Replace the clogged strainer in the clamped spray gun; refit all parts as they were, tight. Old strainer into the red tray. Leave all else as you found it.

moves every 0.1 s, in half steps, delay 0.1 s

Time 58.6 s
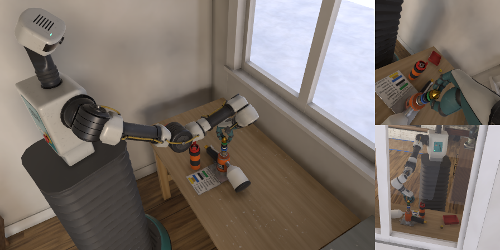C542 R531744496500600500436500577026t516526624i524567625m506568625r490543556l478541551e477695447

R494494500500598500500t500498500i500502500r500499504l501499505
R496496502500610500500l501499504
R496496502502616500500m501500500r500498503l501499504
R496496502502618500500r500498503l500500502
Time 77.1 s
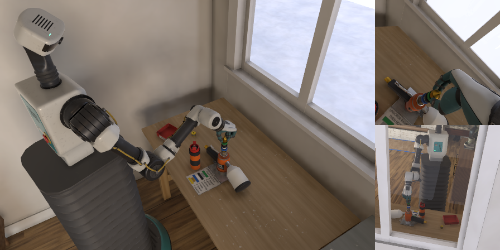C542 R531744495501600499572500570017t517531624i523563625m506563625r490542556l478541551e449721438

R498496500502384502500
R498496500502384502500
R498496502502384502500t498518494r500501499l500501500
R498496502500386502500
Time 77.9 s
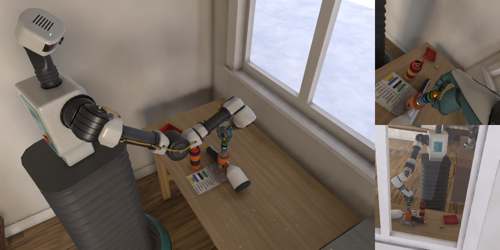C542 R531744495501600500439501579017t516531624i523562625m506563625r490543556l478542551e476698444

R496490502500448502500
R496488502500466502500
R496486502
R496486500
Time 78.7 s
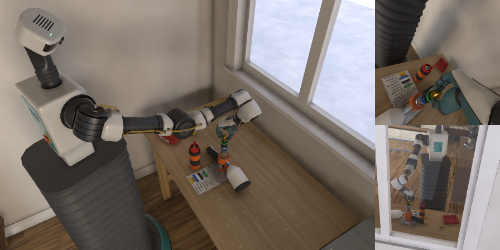C542 R531742495500600500417500555017t514531624i523562624m506563625r490543556l478542551e481682456

hold
Rt500512497
hold
hold
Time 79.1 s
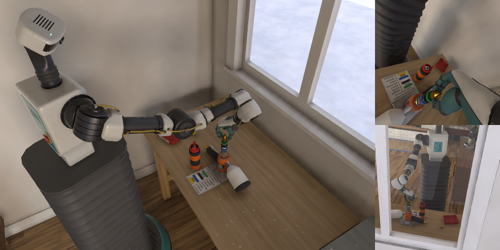C542 R531742496500600500417500556017t513530624i524562624m506564625r490543556l478542551e481682456

R492494498
Rt502513496
hold
hold
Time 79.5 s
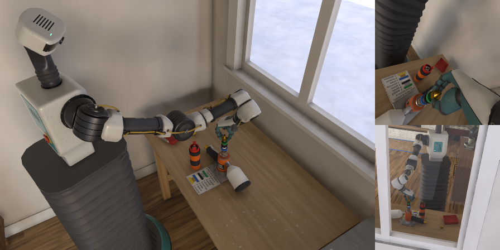C542 R531742495500600500417500556017t513530624i524562625m506564625r490543556l478542551e481683455

R496484498500508500500
R496472496500516500500
R497462482500526498500
R500462464500536500500t502513496i499496499m500491496
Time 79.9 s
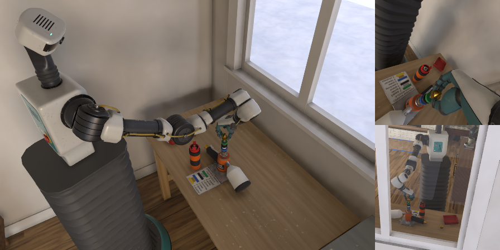C542 R531739495500600500421500561017t514531624i524562625m506564625r490543556l478542551e480687453

R501484434500548500500t503515496i499495499m500490496
R504514412500558500500t503518494i499494498m500489495
R504540402500562500500t502519494i499493498m499488495
R506552402502566500500
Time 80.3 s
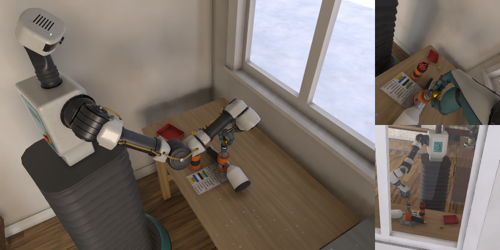C542 R532738481500600499446501584017t515531624i524562625m507564625r490543556l478542551e478700433

R504558410502566500500
R504564412500566500500
R504566414500566500500
R506570414500566500500
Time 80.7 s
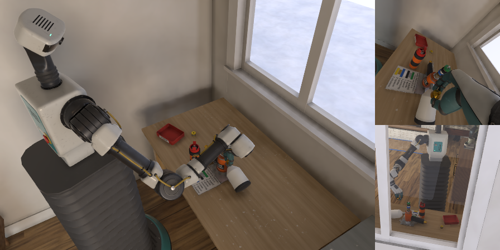C542 R533751463500600500489500599017t515531624i524562625m506563625r490543556l478542551e471706404

R506572418500564500500t501516495i498494498m500490496
R505576420500566498500t501518494i498493498m500489495
R505578424500566498500
R505580426500566498500
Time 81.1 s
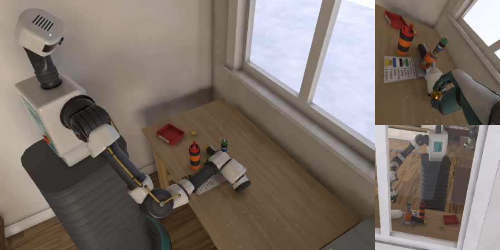C542 R535766446500600500534500594017t515531624i523562625m506563625r490543556l478542551e462705385

R505584430500566498500
R505588436500566498500
R504592446500564500500
R504592458498560500500
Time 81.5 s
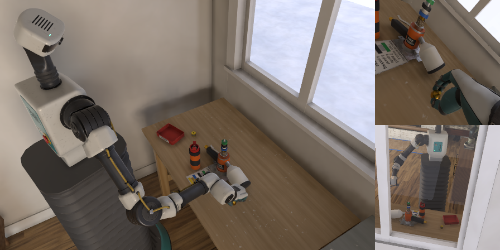C542 R536784432500600501571500570017t515531624i523562625m506563625r490543556l478542551e452710381

R501582478498542500500
R498564496498522498500
R500536504
R500514504
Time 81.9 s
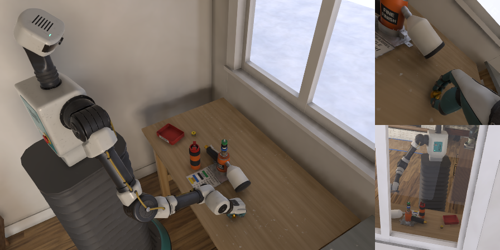C542 R536799428500600500587500550017t515531624i523562625m506563625r490543556l478542551e447717390

R500500502t500512497i500496499m500492497
hold
hold
Rt500513496
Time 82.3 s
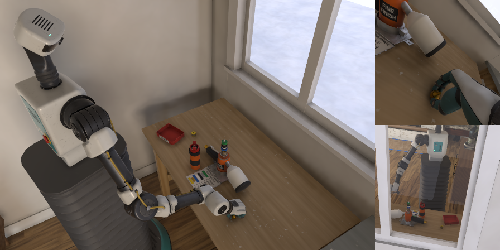C542 R536800428500600500587500550017t515530624i524562625m506563625r490543556l478542551e447718392

hold
R500498504
hold
R500498504
hold
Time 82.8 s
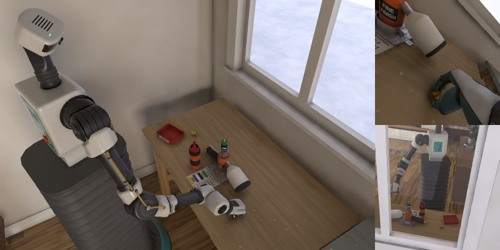C542 R537800428500600500587500550017t515530624i524562625m506563625r490543556l478542551e447718392

hold
R500498502500498500500t501511497m500493497
R500498502500494500500t500504499i500498500m500497499
R500498502500494500500t500499500i500501500m500501500
R498496502500494500500t500497500i500503500m500503500
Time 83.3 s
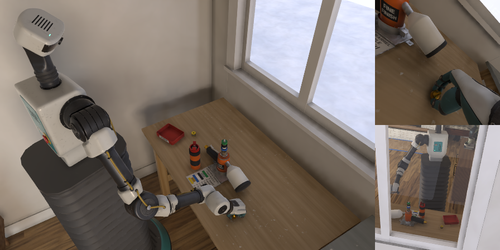C542 R537800428500600500586500551018t515530624i524562625m506564625r490543556l478542551e447718393

R498486500t500496500i500505500m500505500
R498472500t500490500i500511500m500510500r500499504l501498502
R498456502i500509500m500507500l500499503
R498444504t500495500m500504500r500498507l501498505
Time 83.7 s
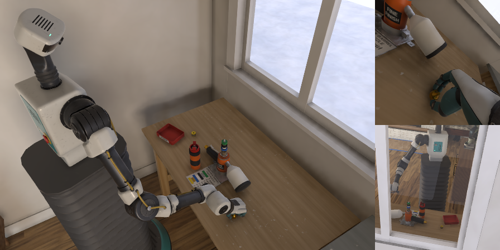C542 R537798428500600500584500554030t515525624i524569625m506570625r490542557l478541552e447717391

R497422518l500499504
R496402538r500501503
R493396560500502500500r500500502l500500502
R491404574r500500502
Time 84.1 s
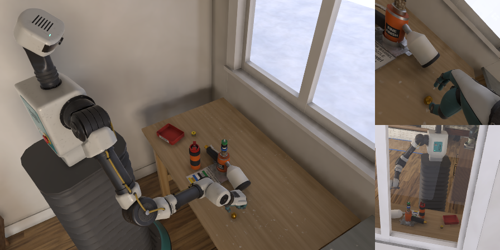C542 R536784431500600500584500554040t514519624i524574625m506574625r490541563l478540557e447713383

R490410586l501500502
R492416590r500499501
R492420596500502500500r500499501
R492424598
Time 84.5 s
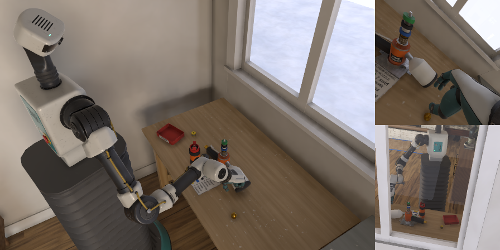C542 R535766447500600500585500553040t514519624i524574625m506574625r490541565l479539559e449715387

R490428600500502500500
R490430602
R489434606500502500500
R489438604
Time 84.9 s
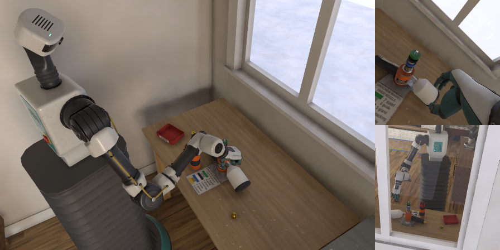C542 R533752466500600500586500551040t514519624i524574625m506574625r490540566l479540559e450721407

R489444606
R490452602500502500500
R490472586
R491498562
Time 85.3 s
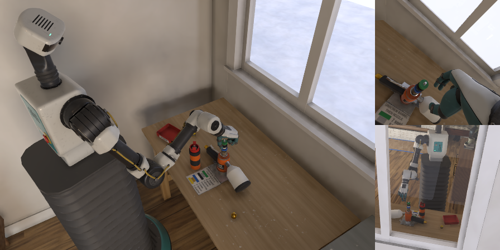C542 R532741487500600500586500550040t514519624i524574625m506574625r490540566l479540559e449722433

R493526532
R496542510
R498534500
R498514500
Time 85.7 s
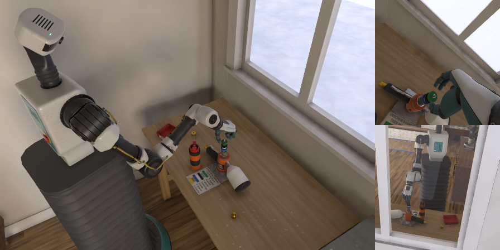C542 R531745496500600500587500550040t514519624i524574625m506574625r490540566l479540559e447721441

hold
hold
hold
hold
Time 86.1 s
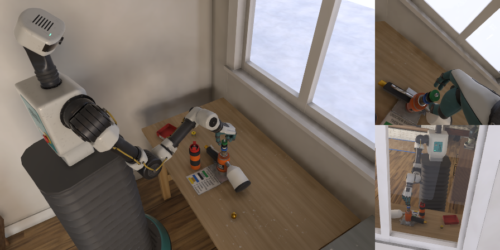C542 R531747496500600500587500550040t514519624i524574625m506574625r490540566l479540559e446721441

R496496498
hold
hold
hold
Rt501511500i500488500m500489500
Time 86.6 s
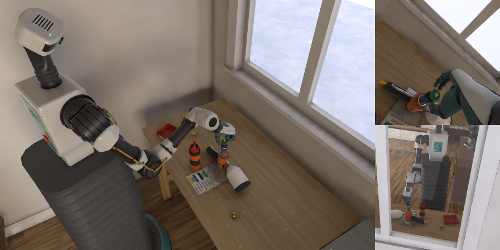C542 R531747495500600500587500550040t514519624i524574625m506574625r490540566l479540559e446722440

Rt501504500i500498500m500499500
Rt500503500i500497500m500497500
Rt500503500i500495500m500495500
Ri500495500m500495500
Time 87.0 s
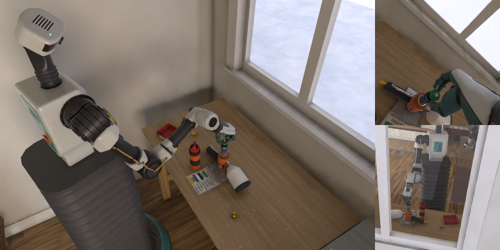C542 R531747495500600500587500550029t515525624i524569625m506569625r490540566l479540559e446722440

Rt500504500i500495500m500495500
Rt500503499i499498499m500499499
Rt500508498i499496499m500497499r500501498l500500499
Rt501514496i499494498m500495497r500500497l500500497
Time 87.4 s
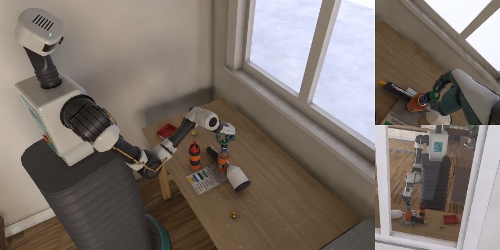C542 R531747495500600500587500550023t515527624i524565625m506565625r490540566l479540559e446722440

Ri499493498m500494498r500500497
R498494500t501514497i499492498m500493498r500500497l501501498
R498492498t501513497r500500497l501501498
R498476498r500500497l501501498
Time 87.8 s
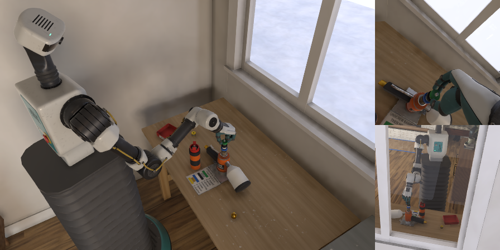C542 R531747495500600500587500550021t515528624i524564625m506565625r490540562l479540556e446722440

R498452500i499493498r500500497l500500498
R498438492
R497442476r500501497l500500498
R496472450
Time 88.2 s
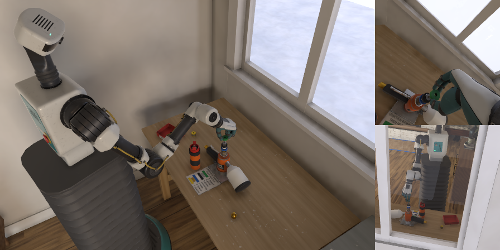C542 R531739494500600500587500550021t515528624i524564625m506565625r490540559l479540554e448721441

R497508426
R496542410t502514496r500501499l500501499
R496560406
R496568410
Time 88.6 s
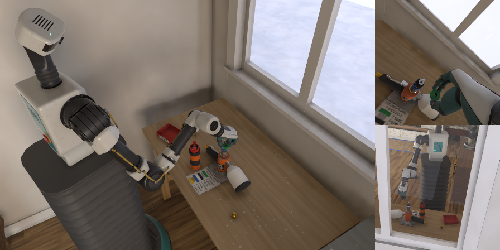C542 R531742479500600500587500550021t515528624i524564625m506565625r490541557l478541552e450722426

R498574416r499501499l500500499
R498578418
R497582422
R497584424
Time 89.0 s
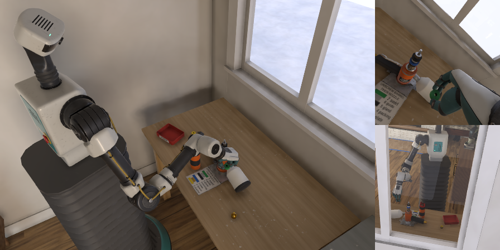C542 R531758462500600500587500550021t515528624i524564625m506565625r490542556l478542551e447722404

R497586428
R499590430
R499594436
R498598444
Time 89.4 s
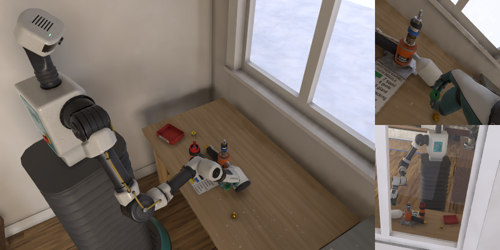C542 R530776448500600500587500550021t515528624i524564625m506565625r490542556l478542551e443719391

R498600454
R497592468
R499576484
R498550498
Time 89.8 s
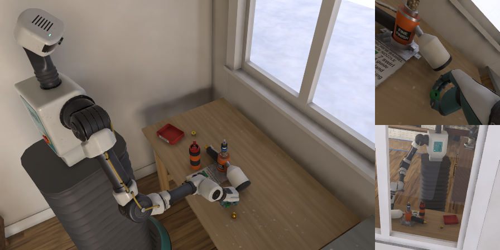C542 R530795439500600500587500550021t515528624i524564625m506565625r490542556l478542551e441720392

R500524502
R498506502
hold
hold
hold
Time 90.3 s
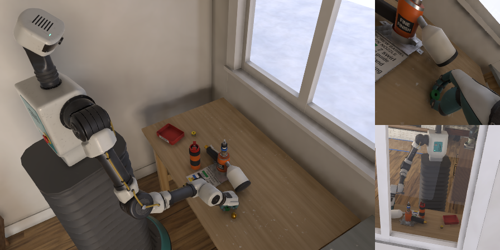C542 R530800439500600500587500550021t515528624i524564625m506565625r490542556l478542551e441722396

hold
R500498502
hold
R500500502
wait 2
R500500502500498500500t501510498i499495499m500495498
R500500502500496500500t500503499i500498499m500498499
R498500502500494500500t500499500i500501500m500501500
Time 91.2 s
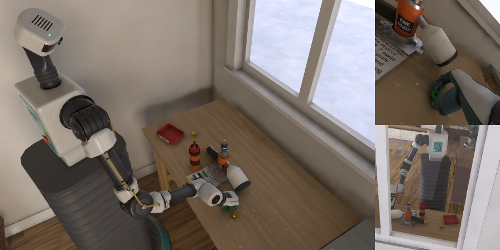C542 R530800439500600500586500550021t515528624i524564625m506565625r490542556l478542551e442722397

R498496500500494500500t500497500i500503500m500503500
R498484500t500495500i500505500m500505500
R498466504500498500500t500491500i500509500m500509500r500500503l501499504
R499436520t500495500i500507500m500506500r500499503l500499503
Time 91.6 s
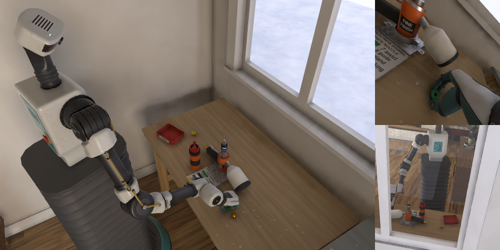C542 R531800439500600500585500553028t515525624i524567625m506568625r490542556l478542551e442721396

R498412538r500498507l501498506
R500398556500502500500r500500504l500499503
R499398568r500500503l500500503
R501398576500502500500r500500502l500500502
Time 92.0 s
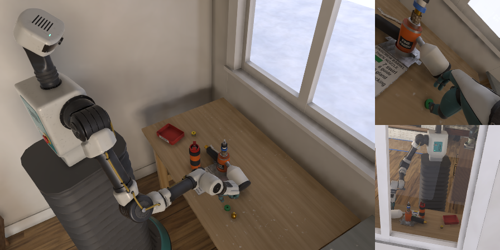C542 R530785445500600500585500553039t515520624i524574625m506574625r490541562l478539557e442720392

R499400580r500500502l501499502
R499404580500502500500r500500502l501500501
R500404582r500500502l501500501
R500408584500502500500
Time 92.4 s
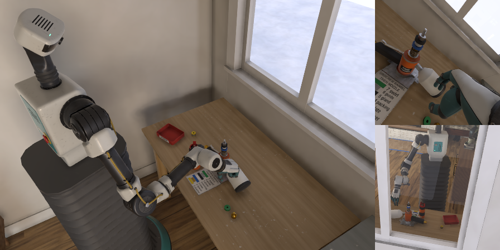C542 R530765460500600500585499552039t515520624i524574625m506574625r490541564l478539559e445722400

R498410586r500499501
R498414590500502502500
R500416592
R500430592498502500500
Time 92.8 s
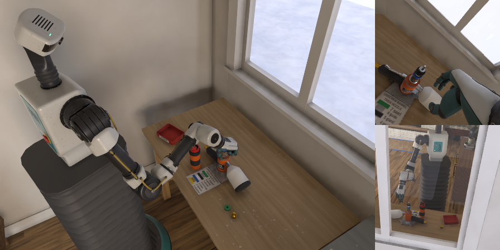C542 R531748477500600501586500551039t515520624i524574625m506574625r490540566l479539559e448723419

R498452584
R497494564
R496532538
R497556514
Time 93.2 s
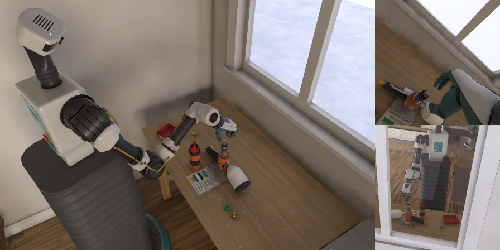C542 R531739494500600500587500550039t515520624i524574625m506574625r490540566l479539559e449720440

R498556502
R498538498
R496516500
hold
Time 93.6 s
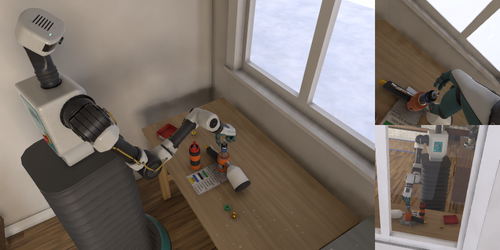C542 R531750495500600499586500550039t515520624i524574625m506574625r490540566l479539559e446722440

hold
hold
hold
hold
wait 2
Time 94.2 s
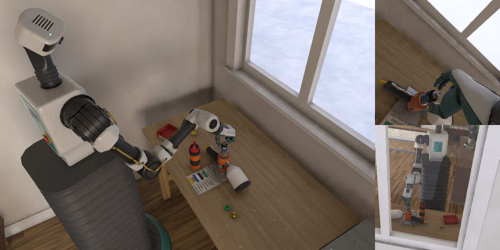C542 R531750495500600500586500550039t515520624i524574625m506574625r490540566l479539559e446722440

hold
Rt500512500i499488500m500488500
hold
Rt500511500i500487500m500487500
Rt500503500i500494500m500494500
Rt500503500i500495500m500500499
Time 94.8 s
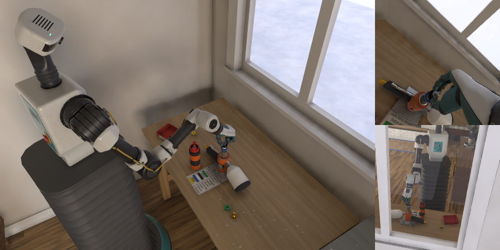C542 R531750495500600500586500550016t515531624i524562626m507562626r490540566l479539559e446722440

R496496500t500502499i499498499m500497498
Rt501508497i499496498m499494497r500500498l500500498
Rt501509497i499495498r500500497
R496494500m500493497r500500497l501500497
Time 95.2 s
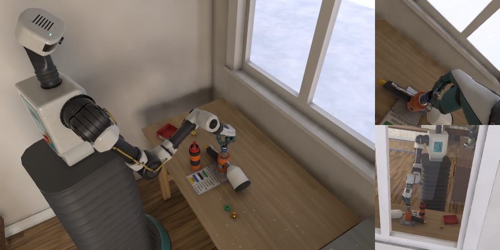C542 R531750495500600500587500550014t515532624i523560625m506562625r490540565l479539559e446722440

R496490500t501507498m500494498r500500497
R496482500t501508498m500493498r500500497l501501498
R498472500502502500500m500497499r500500497l500500498
R498460500r500500497l500500498
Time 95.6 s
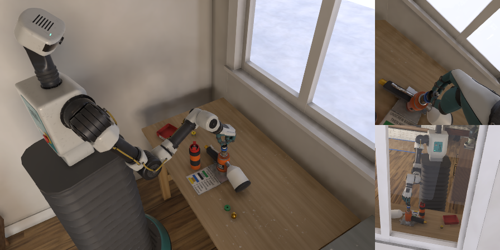C542 R531749495500600500586500550012t515532624i524560625m506559625r490540562l479539556e446722440

R498448500500500500500l500500498
R496444494r500501497l500501498
R495450480
R492480458
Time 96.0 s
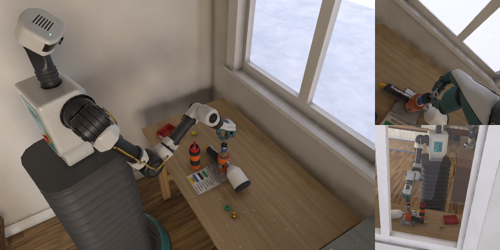C542 R531740495500600500587500550012t515533624i524560625m506559625r490540558l479540553e448721441

R489522435r500501499l500501499
R485562421
R486580417
R485590421r500501499l500501499
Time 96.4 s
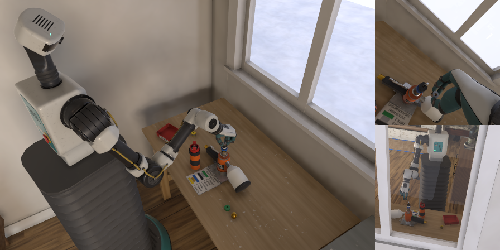C542 R529743484500600500587500550012t515533624i524560625m506559625r490541557l478541552e447723428

R487592425
R487596427
R489596431
R489600433
